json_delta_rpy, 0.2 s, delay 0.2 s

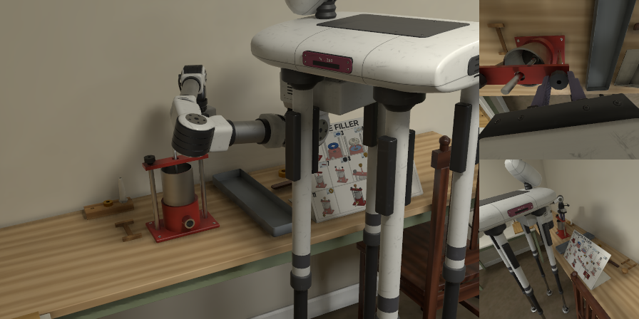R 563 131 259, 0 1 -100, -11 -99 -1, 33. Base. Camera -789 1124 894, 70 -60 -38, -66 -75 -5

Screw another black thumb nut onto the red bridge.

{"arm": {"position": {"x": 0.1, "y": -0.1, "z": 0.0}, "rotation": {"roll": 0.4, "pitch": 0.4, "yaw": -22.2}, "grip": 0.20}}
